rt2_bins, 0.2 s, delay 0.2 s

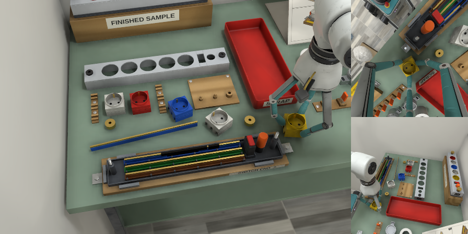R 478 -221 29, -1 0 -100, 99 16 -1, 43, tips 0 -30 199, 21 13 198, -25 15 199. Camera 125 138 645, 58 -14 -80, -27 -96 -2

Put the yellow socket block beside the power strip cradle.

0 128 128 128 128 128 128 187 128 114 131 141 137 132 112 142 134
